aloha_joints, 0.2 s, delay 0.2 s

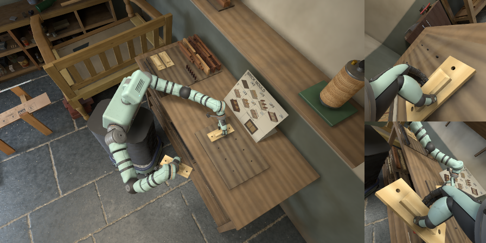R joints 64 61 -1 98 151 -135 16, 524 -275 147, -1 0 -100, 18 98 0, 31, tips 12 16 104, 17 59 105, 3 60 105. L joints 89 27 -25 52 85 -89 9, 741 76 50, 1 -1 -100, -70 71 -1, 31, tips 12 -17 104, 17 -60 105, 3 -61 105. Torso joints 108. Base. Camera 679 -657 1388, -14 48 -87, 96 29 0
[1.552, 0.465, -0.445, 0.913, 1.477, -1.553, 0.151, 0.38, 0.012, -0.017, 0.104, 0.017, -0.060, 0.105, 0.003, -0.061, 0.105, 1.113, 1.063, -0.012, 1.703, 2.640, -2.349, 0.284, 0.38, 0.012, 0.016, 0.104, 0.017, 0.059, 0.105, 0.003, 0.060, 0.105, 0.108, 0.000, 0.000, 0.000]

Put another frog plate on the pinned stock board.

[1.539, 0.461, -0.447, 0.911, 1.466, -1.536, 0.139, 0.20, 0.014, -0.034, 0.100, 0.017, -0.050, 0.102, 0.004, -0.054, 0.103, 1.114, 1.063, -0.012, 1.702, 2.640, -2.349, 0.284, 0.20, 0.014, 0.033, 0.100, 0.017, 0.048, 0.102, 0.004, 0.054, 0.103, 0.108, 0.000, 0.000, -0.001]
